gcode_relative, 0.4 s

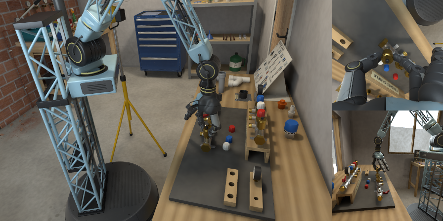R 546 -324 138, 0 0 -100, -34 94 0, 26, tips 0 -26 176, 30 118 163, 0 23 178, -30 116 165. Base. Camera 303 -1137 733, 8 86 -51, 99 -13 -7

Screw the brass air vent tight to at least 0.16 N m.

G91 G1 X1.5 Y-0.1 Z-0.4 A-0.1 B0.0 C-45.8 S11.1
M100 (index) 0.0 -9.9 6.5
M100 (ring) 0.0 -4.5 3.0
